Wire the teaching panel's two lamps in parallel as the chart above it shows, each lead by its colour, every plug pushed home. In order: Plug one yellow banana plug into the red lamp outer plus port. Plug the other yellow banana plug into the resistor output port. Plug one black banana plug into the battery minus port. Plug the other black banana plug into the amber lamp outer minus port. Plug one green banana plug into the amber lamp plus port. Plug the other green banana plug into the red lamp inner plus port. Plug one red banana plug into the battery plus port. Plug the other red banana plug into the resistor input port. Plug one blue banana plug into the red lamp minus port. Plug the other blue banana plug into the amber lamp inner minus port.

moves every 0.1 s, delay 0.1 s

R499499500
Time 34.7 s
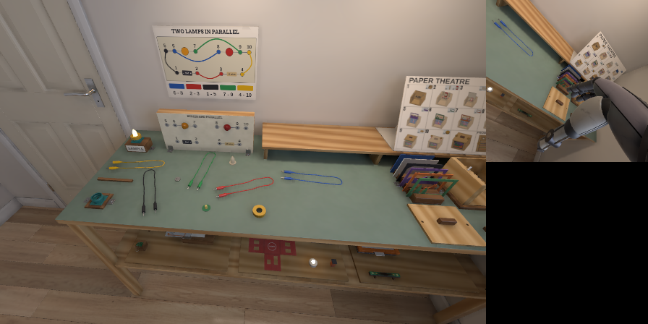C541 R616574303500600500531500595081t513490603i518589604m503590605r489590602e607567216 E518540

Rm500499500
Ri498500500m500484499r500491501
Ri496500500m500463488r500464495
Ri496500500m501454468r502447472
Ri497500500m502466464r502458456
Rm501485474r502482465
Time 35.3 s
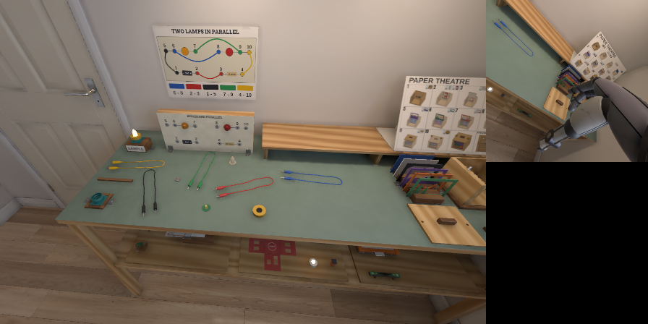C541 R616574303500600500531500595062t513490603i514589604m504540577r491536576e607567216 E518540

Rr501497483
Rm500499494r500499494
Rr500500495
R499497500
R499491500e500492500
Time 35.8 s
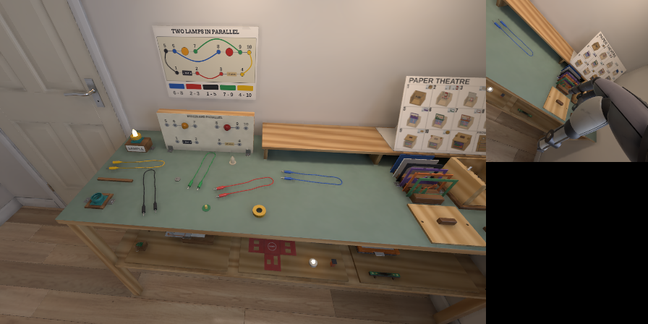C541 R616574303500600500531500595061t513489603i513589604m505536563r491533556e607567216 E518540

R499482500e500483500
R498472500e500474501
R498467500e500470501
R498465500e500468501
R499467500e500469501
